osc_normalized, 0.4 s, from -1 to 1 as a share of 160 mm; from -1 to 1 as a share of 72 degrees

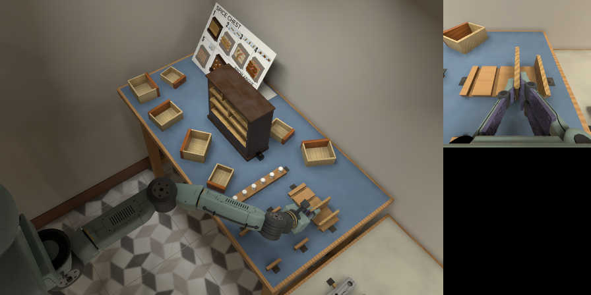R 1016 -265 46, 82 0 -57, 0 -100 0, 7. Base. Camera 385 -595 1339, 34 47 -82, 81 -58 0

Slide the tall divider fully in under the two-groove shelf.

[0.000, 0.000, 0.024, 0.000, 0.000, 0.000, 1.00, 0.000, 0.000, 0.000]
